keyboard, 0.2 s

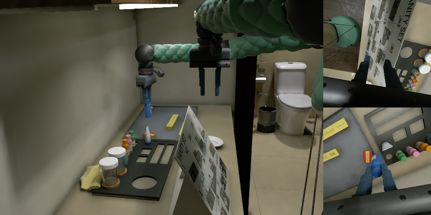R -81 404 1359, 0 100 0, -40 0 -92, 20. L 131 239 873, 0 100 0, -98 1 20, 30. Base. Camera 620, -1 31 95, 100 4 0

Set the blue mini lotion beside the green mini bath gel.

R> a6 f1 s2 e8 x8
